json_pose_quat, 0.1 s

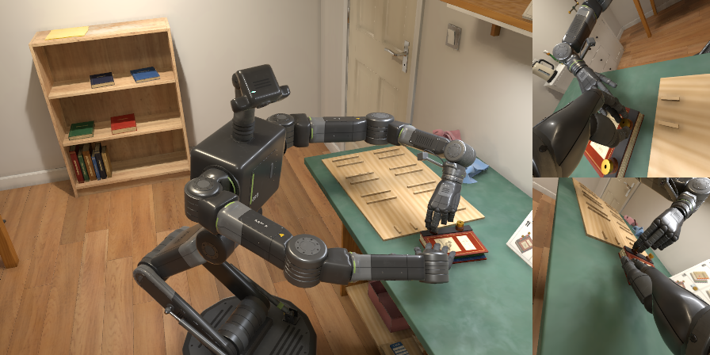R 613 14 -6, -1 23 -97, -10 97 23, 30, tips 55 104 74, 27 144 97, 5 153 102, -18 145 97, -40 123 85. L 589 173 59, 0 -1 -100, 10 99 -1, 13, tips 15 -32 124, 24 -60 125, 6 -60 124, -10 -43 56, -22 -42 51. Base. Camera 758 -1066 955, -44 74 -51, 88 48 -6
{"right": {"position": [0.613, 0.014, -0.006], "rotation": [0.001, 0.048, -0.992, -0.118], "gripper": 0.030, "thumb": [0.055, 0.104, 0.074], "index": [0.027, 0.144, 0.097], "middle": [0.005, 0.153, 0.102], "ring": [-0.018, 0.145, 0.097], "little": [-0.040, 0.123, 0.085]}, "left": {"position": [0.589, 0.173, 0.059], "rotation": [0.001, -0.052, -0.999, 0.005], "gripper": 0.013, "thumb": [0.015, -0.032, 0.124], "index": [0.024, -0.060, 0.125], "middle": [0.006, -0.060, 0.124], "ring": [-0.010, -0.043, 0.056], "little": [-0.022, -0.042, 0.051]}, "base": [0.000, 0.000, 0.000]}

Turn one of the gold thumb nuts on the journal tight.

{"right": {"position": [0.612, 0.011, -0.017], "rotation": [0.006, 0.049, -0.995, -0.087], "gripper": 0.015, "thumb": [0.056, 0.104, 0.075], "index": [0.027, 0.144, 0.096], "middle": [0.004, 0.131, 0.121]}, "left": {"position": [0.589, 0.172, 0.059], "rotation": [-0.001, -0.054, -0.999, 0.001], "gripper": 0.015, "index": [0.024, -0.063, 0.125], "middle": [0.006, -0.061, 0.124]}}
